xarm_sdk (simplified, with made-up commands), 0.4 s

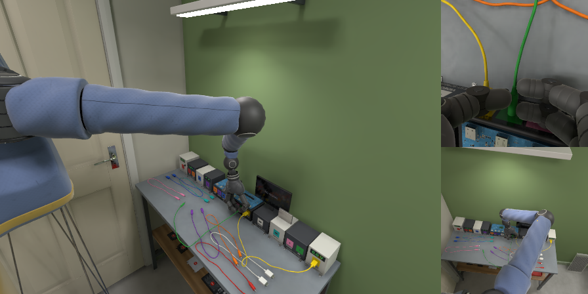R 781 -367 45, -5 -27 -96, 11 96 -27, 5, tips 0 -15 158, 15 12 159, -15 13 159. Base. Camera 36 -882 814, 69 60 -41, 66 -75 1
arm.set_servo_cartesian([781.1, -366.8, 44.6, -164.3, -1.2, 173.2])
arm.set_gripper_position(26)
arm.move_thumb(0.0, -14.9, 157.9)
arm.move_index(15.2, 11.6, 159.1)
arm.move_middle(-15.2, 12.9, 159.3)
base.move(0.0, 0.0, 0.0)

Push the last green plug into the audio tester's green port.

arm.set_servo_cartesian([780.7, -366.3, 45.6, -164.3, -1.3, 173.3])
arm.set_gripper_position(79)
arm.move_thumb(0.0, -19.3, 158.6)
arm.move_index(15.2, 17.6, 160.2)
arm.move_middle(-15.2, 18.3, 159.9)
base.move(-0.2, 0.0, 0.0)
